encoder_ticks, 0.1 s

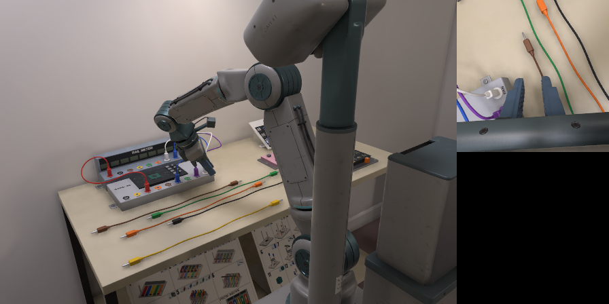R joints -5 18 13 99 -34 77 -38, 521 16 81, -1 -51 -86, -92 33 -19, 22. Torso joints 295. Base. Camera -393 517 570, 78 -49 -39, -55 -84 -5
1992,2252,2199,3175,1663,2923,1619,22,295,0,0,2048

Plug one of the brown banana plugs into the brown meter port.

1989,2261,2194,3187,1607,2949,1559,22,295,0,0,2048
